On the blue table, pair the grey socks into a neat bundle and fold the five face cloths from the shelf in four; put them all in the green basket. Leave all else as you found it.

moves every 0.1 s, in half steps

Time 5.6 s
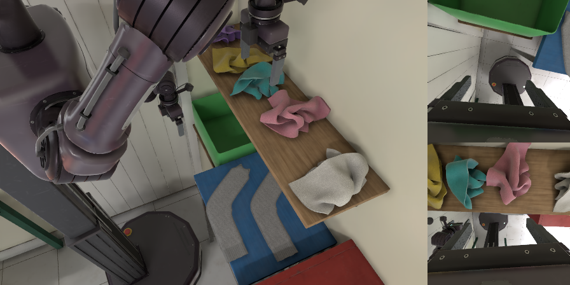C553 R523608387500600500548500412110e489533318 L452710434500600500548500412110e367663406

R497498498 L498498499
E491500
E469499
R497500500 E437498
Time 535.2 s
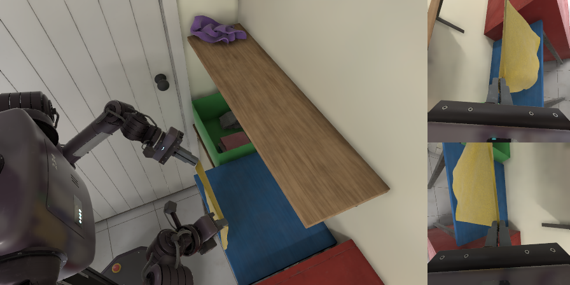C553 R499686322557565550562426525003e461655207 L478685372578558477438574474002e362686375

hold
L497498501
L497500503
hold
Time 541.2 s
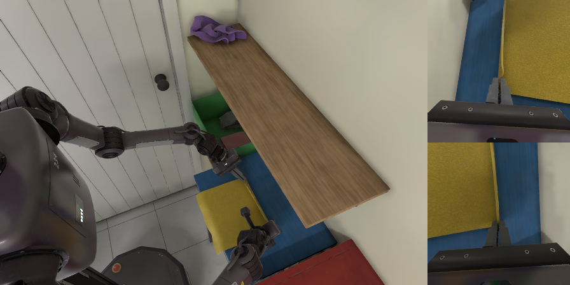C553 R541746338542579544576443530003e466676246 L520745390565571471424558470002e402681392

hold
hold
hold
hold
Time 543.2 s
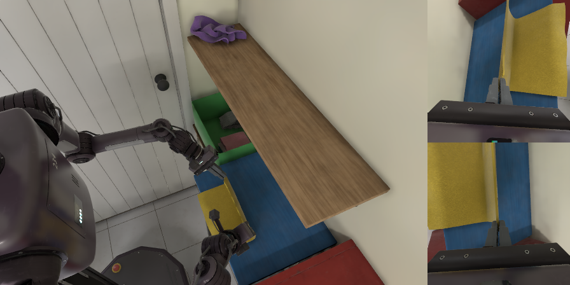C553 R518728330547575546572437529003e455674224 L499727382569568474428563472002e375685390

R452524481503502493500 L449522482503500493500
R452526481503500493500 L451526483503498493500
R455530482503500493500 L454528486503498493500
R459530484504500491500 L456530487504500491500
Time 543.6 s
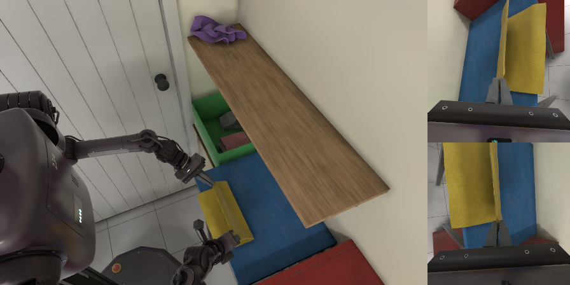C553 R508734327551571548569433527003e450672218 L488733378572564475431567473002e362683385

R461534484502500490500 L460534486504500491500
R463536485502500490500 L461538489506500491500
R468538487504502491500 L465538490506500491500
R472536489503502493500 L471536491503498493500
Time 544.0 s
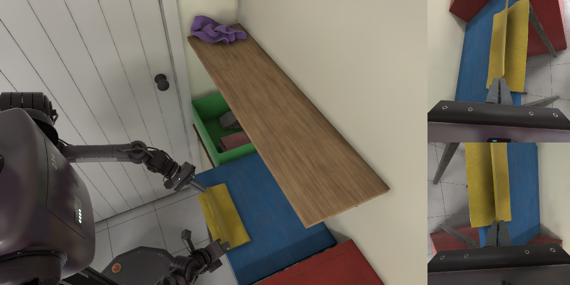C553 R500742324555567550564428526003e446673216 L480741376576560477435572475002e354681381

R480528492502500494500 L479528494502498494500
R487518495502500494500 L486518497
R494508498 L494510500501500498500
R499502497
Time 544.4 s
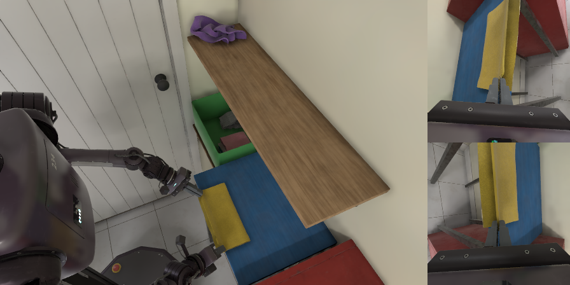C553 R497747323558564551562425525003e443674217 L477746374578558477438574476002e352681380

hold
hold
R500498500500500500516 L497498501500500500516
hold
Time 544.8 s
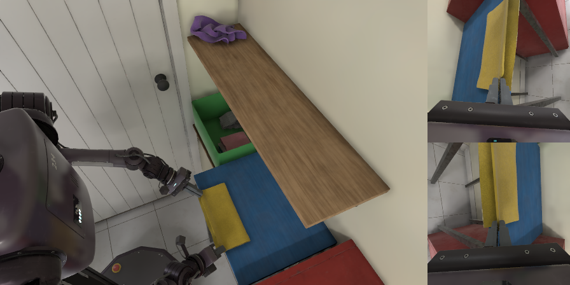C553 R497747323557564551562425525003e443674217 L477746374578558477437574476002e352681380

R501496498 L499498502
hold
hold
hold
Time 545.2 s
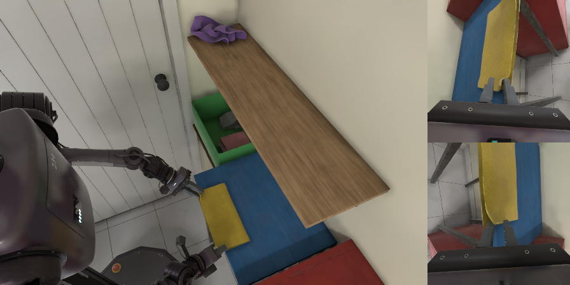C553 R497747322558564551562425525019e443674216 L477746375578558477437574476018e352681380

hold
R500498500
L498496499
R499498497 L497496501
R499498497
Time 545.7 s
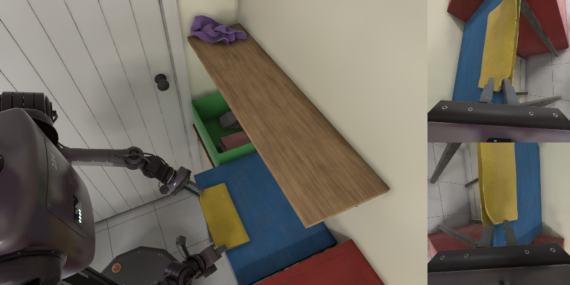C553 R497747322558564551562425525019e444674216 L477745375578558477438574476018e352681380

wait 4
L501500498
hold
hold
L498498499
hold
R497498497 L496498500
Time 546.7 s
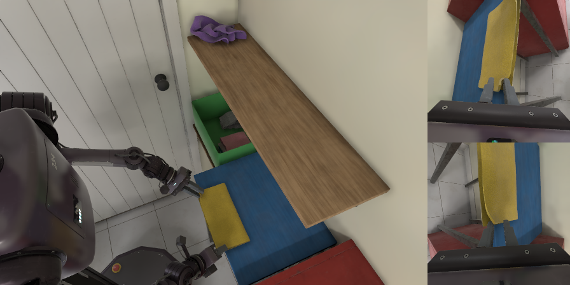C553 R497747322558564551562425525019e444673216 L477746375578558477438574475018e352681380

R490488487 L484490507
R481480477502502501500 L473482513
R482478475502506505500 L469482513503498499500
R489478480504508510500 L471486508503496497500e474488490
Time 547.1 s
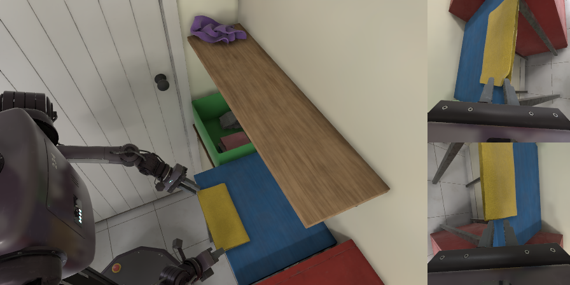C553 R494743318557565550564426523019e443671212 L473743377578558478438574476018e347678381

R494482487507512516500 L478490506503496497500e476492484
R501488492509516521500 L484496502505496498500e482492486
R503490497510518523500 L485498500505494498500
R504490495511518522500 L485498500506494496500
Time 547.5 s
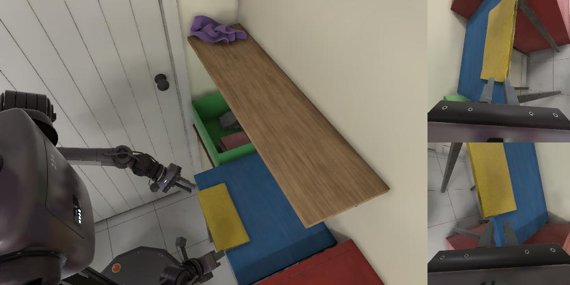C553 R494740316553570548576435510019e443668210 L469742378580558483440576476018e343676378

R501492496511518522500 L487498501506494496500
R501492496510518523500 L487498499505494498500
R503492497508518523500 L487498499505494498500
R505492498509518521500 L489498500506494496500
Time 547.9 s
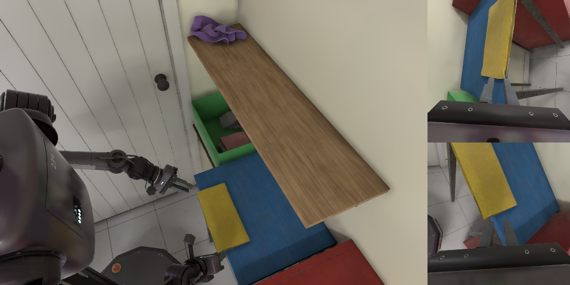C553 R495739316547575547586449495019e442668209 L466741378582556489443579477018e339675374

R504494500511518522500 L491498501506494496500
R504494501510516523500 L492498499505494498500
R504494501510516523500 L492498499505496498500
R504496500511518522500 L491498501505496498500
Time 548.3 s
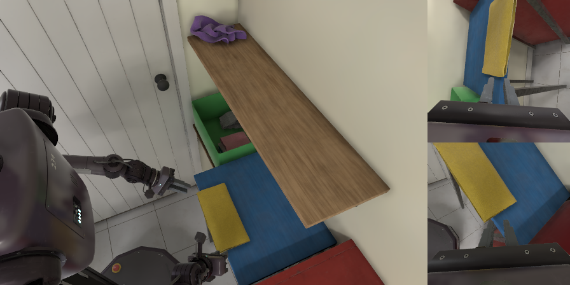C553 R497738316540579547591465479019e442669210 L464741378583555495445581478018e337673371

R504498501511518522500 L493498501506494496500
R506496502508518523500 L493498501506494496500
R506494502508518523500 L491498501505494498500
R505496504510518523500 L493498501505494498500
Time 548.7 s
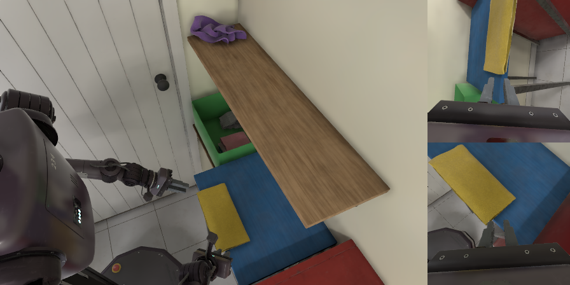C553 R498737316534581547592483464019e441671213 L463741378585553500448583479018e336673368

R505498504511516522500 L492498503506494496500
R505498504509516521500 L492498503506494496500
R505498504507520520500 L492496503505494498500
R507500503503522520500 L492496503504494500500
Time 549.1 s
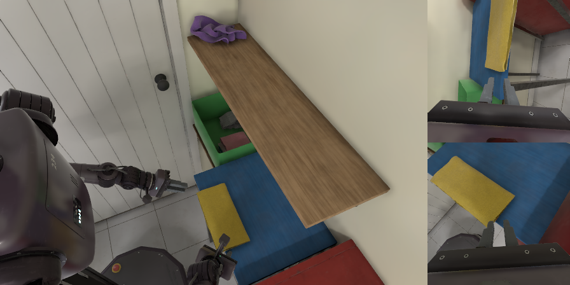C553 R500737317527583549587501451019e441674216 L462741379586551507451585480018e335672365

R507500505499522519500 L491496505504494500500
R507500505495524517500 L493496506504494500500
R506500507495524517500 L493494506504496500500
R505500509495522517500 L491494507503494499500
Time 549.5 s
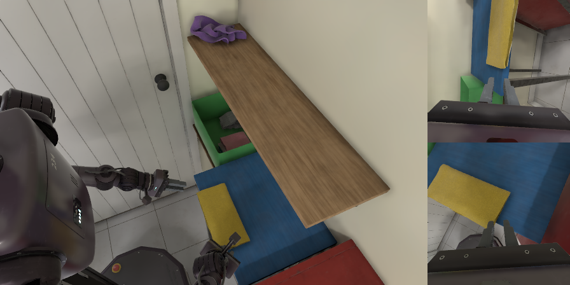C553 R501737318523587543576511436019e442679224 L461740380585551512452585481018e334671362

R505502509495522517500 L490492509503494499500
R507500509495524517500 L493492508504494500500
R508500512495524517500 L493492508504494500500
R507500514497524518500 L491492507504494501500
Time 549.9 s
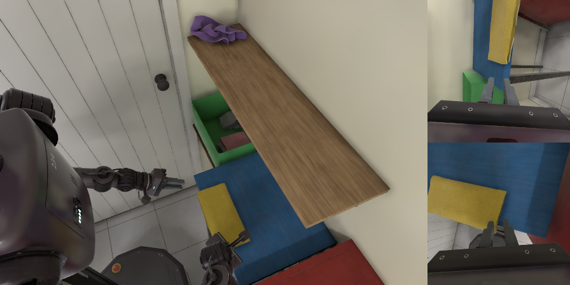C553 R503738320518592536562518423019e444683234 L459738382585550517453586481018e333670360

R507500514497524518500 L492490510504494501500
R506500513495524517500 L492490510503494499500
R506500513495522517500 L494490510503494499500
R506498513496518516500 L494492509504496500500
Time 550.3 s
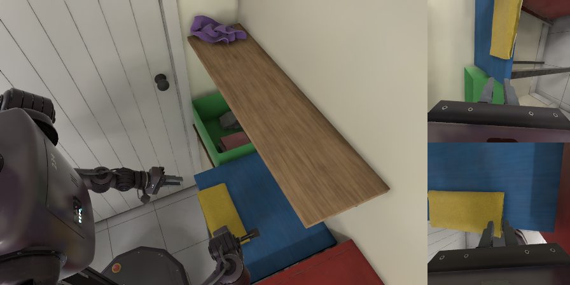C553 R505738323511594531544523413019e447685246 L458736384584550522453586481018e332669358

R504498510497514512500 L496494505
R501500507498510506500 L497496503503498499500
L497496501
L496498499
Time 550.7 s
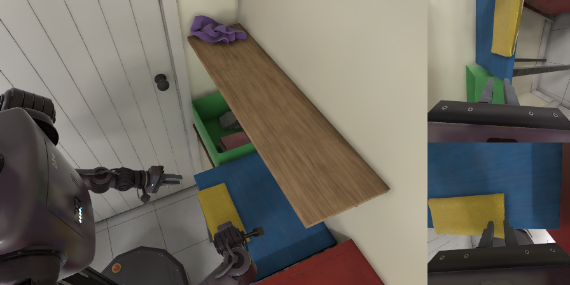C553 R506738325508595529536524410019e449685251 L457736385584549524454587482018e331668357

R499498497500500500500
hold
hold
hold
hold
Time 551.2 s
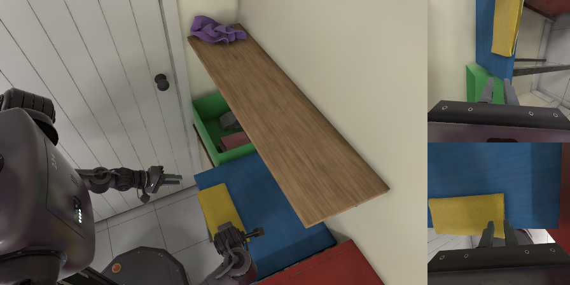C553 R506738325508595529536524410019e449685251 L457736385584549524454587482018e331668357

hold
R499498497
hold
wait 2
R499506504496502500519
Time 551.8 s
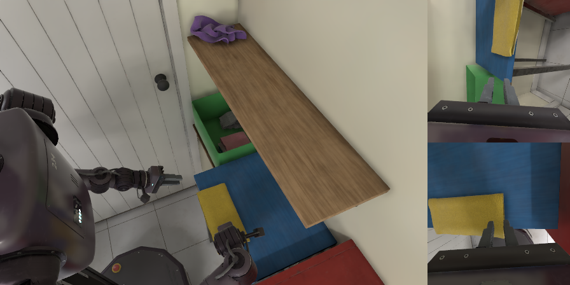C553 R506738325508595529536524410019e449685251 L457736385584549524454587482018e331668358

R496516509492502499500
R497526514488504497500
R497532512487504495500
R498532510489504496500
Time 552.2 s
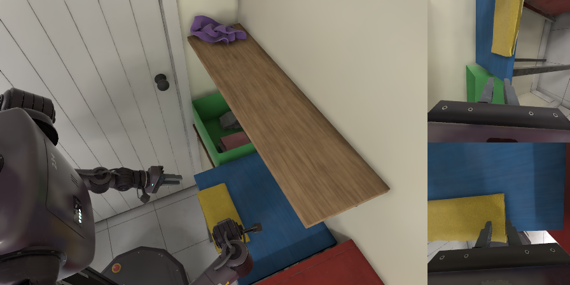C553 R506743328510597520534516407034e451685253 L457736385584549524454587482018e331668357

R499530504493502497500
R499522502496500499500
R498516499498500499500
R498508499499500497500
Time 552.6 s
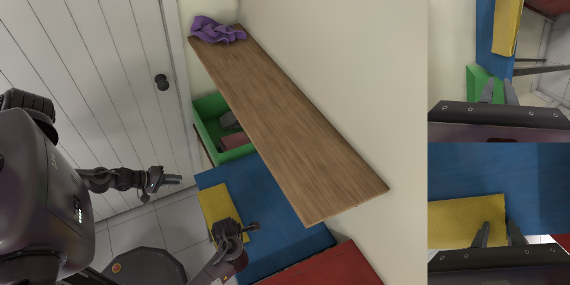C553 R506749328511598516533512406038e452684252 L457736385584549524454587482018e331668357

hold
hold
hold
R498500499
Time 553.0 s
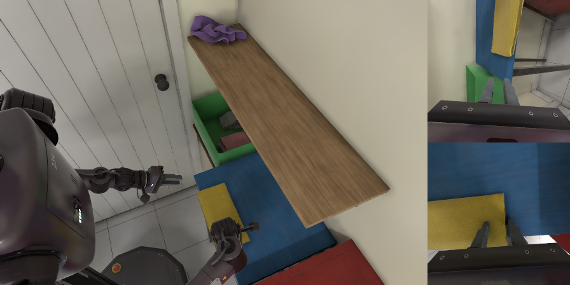C553 R506749328512598516533511406038e452684252 L457736385584549524454587482018e331668357

R497504501
R500506500
R500504500
R500504500
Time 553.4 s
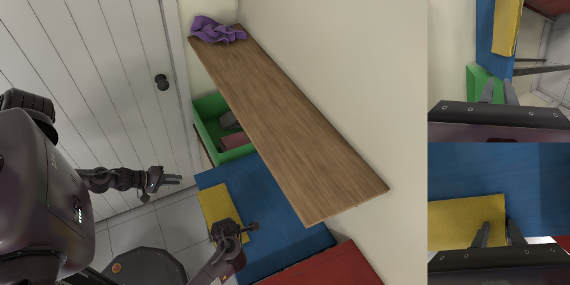C553 R506750329512598516533511406038e453684252 L457736385584549524454587482018e331668358

hold
R498502499
hold
hold
R498504499
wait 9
R498504499500500500490
R498504499500500500490
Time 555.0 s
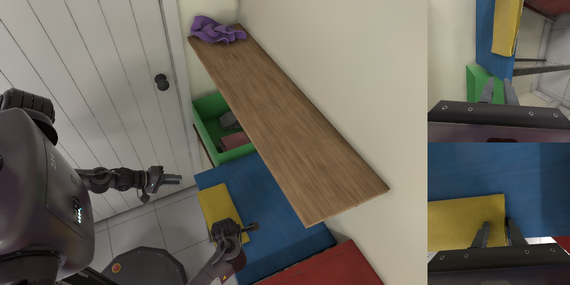C553 R506751329512598516533511406038e453684252 L457736385584549524454587482018e331668358

R498504499500500500490
hold
R499506497500500500490
R499504497498500499490
R499504497498500499490
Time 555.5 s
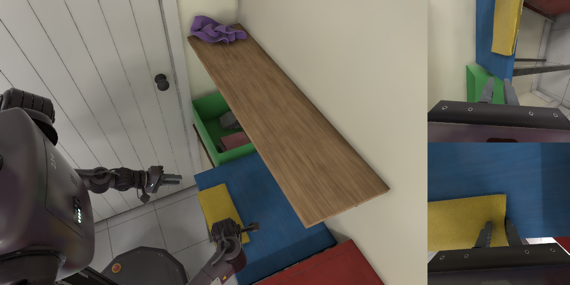C553 R506751329512598517533512406028e453684252 L457736385584549524454587482018e331668358

R499506497
hold
R498506495497500501491
R499506493497500501491
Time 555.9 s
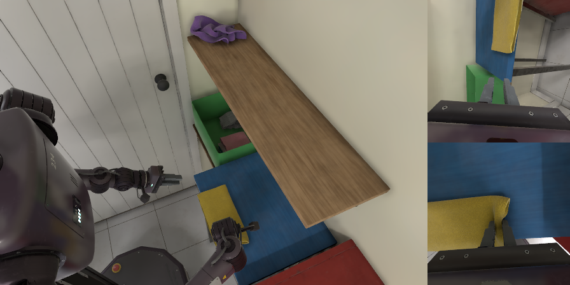C553 R506751330512598517533512406014e453684252 L457736386584549524454587482018e331668358

R500506494498500499493
R499506493498500499493
R498506495498500499494
R498506495498500499494
R498506495498500499494
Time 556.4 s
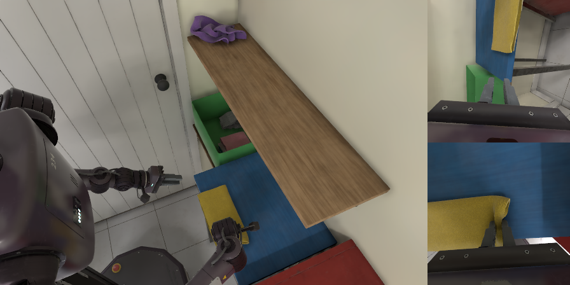C553 R506751329512598517533512406012e453684252 L457736385584549524454587482018e331668358

hold
hold
R498508495
hold
hold
hold
R498506495
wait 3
R498490499
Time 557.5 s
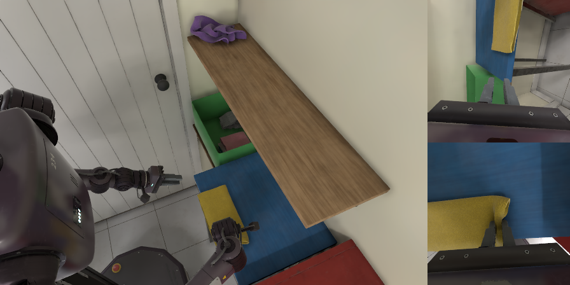C553 R506750329512598517533512406012e453684252 L457736385584549524454587482018e331668358

R497478503
R493462512498500499500
R488450519
R487448527498500499500
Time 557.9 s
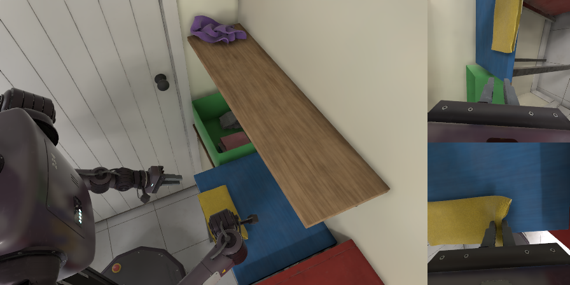C553 R504742332512598516533511406012e450685257 L457736385584549524454587482018e331668357

R487452533
R485454542499500497500e469506565
R484458545e463504561
R479466548497500497500
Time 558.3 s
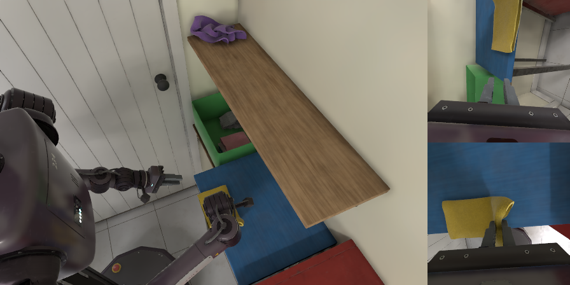C553 R501732342513598515533510406012e444687270 L457736386584549524454587482018e331668357

R479474552
R479488552499500497500
R479500552499500497500
R479510552499500497500
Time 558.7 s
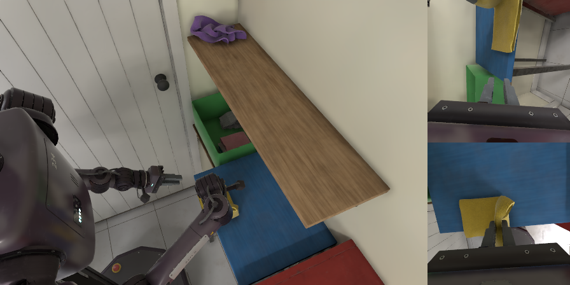C553 R497731354515598513533507406012e447685275 L457736386584549524454587482018e331668358

R479516552499500497500
R479520552499500497500
R480522550499500497500
R481528546497500497500
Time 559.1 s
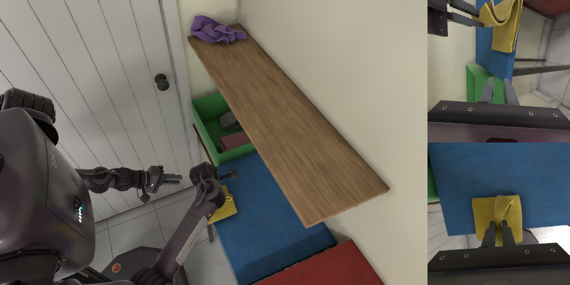C553 R493736366517598511533504406012e453681279 L457736386584549524454587482018e331668357

R484536541494498498500
R487538532496498499500
R490534524499500497500
R493528517499500497500
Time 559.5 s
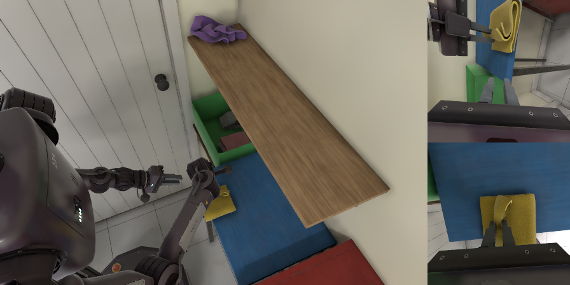C553 R490744373519598508534501406012e457677285 L457736386584549524454587482018e331668357

R496520509498500499500
hold
R498502499
hold
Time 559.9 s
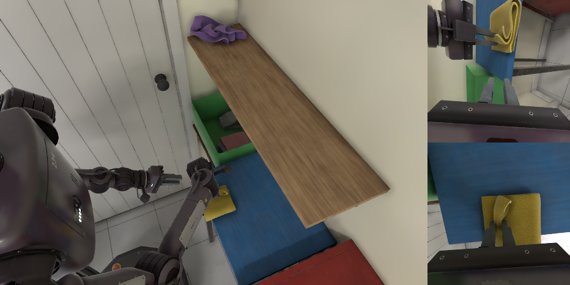C553 R490746374519598507534500406012e458676287 L457736386584549524454587482018e331668357

hold
R499498497
hold
R498498499500500500534
R497496501
R497496503
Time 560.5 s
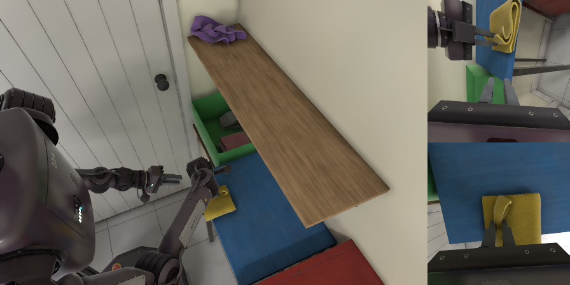C553 R490746374519598507534500406016e458676287 L457736386584549524454587482018e331668357

R497496503
R497494503
R497494503
R498494506
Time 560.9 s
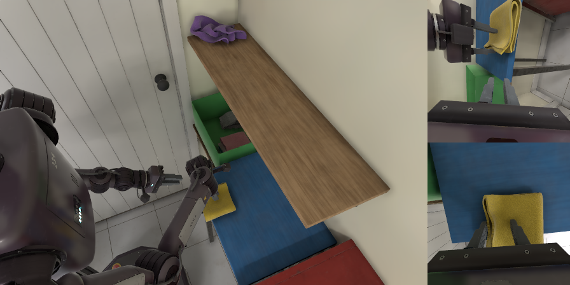C553 R489745375519598507534500406046e458676288 L457736386584549524454587482018e331668357

R498494506
R497494503
hold
hold
hold
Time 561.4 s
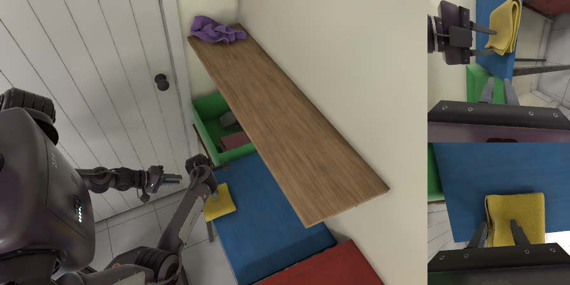C553 R489745376519598507534500406046e458675289 L457736386584549524454587482018e331668357

R495488507
R492476514e506488517
R495456513503500499500e507488514
R499442504504500495500e506496500
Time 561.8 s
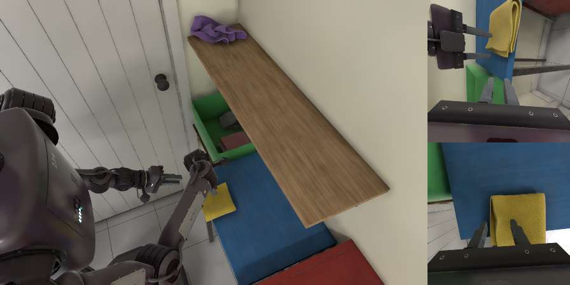C553 R488740379519598508534501406046e458674291 L457736386584549524454587482018e331668357

R505438487510498491500e506510474
R515444469515496489500
R519450458516494487500
R520454454513492484500
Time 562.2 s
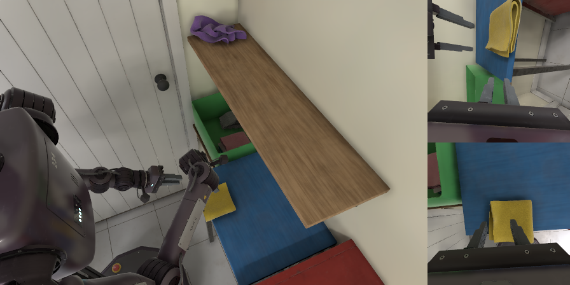C553 R491727374527595518537507407046e459678281 L457736386584549524454587482018e331668357

R519460452507488481500
R517466451505482483500
R515468446503480482500
R517470442504482480500
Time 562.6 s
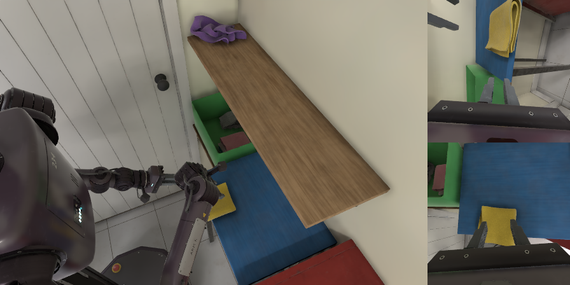C553 R495719363537589526549505413046e463679266 L457736386584549524454587482018e331668358

R514474443503484482500
R512480449501486486500e534474432
R507488460500488489500e531474445
R505492472501492492500
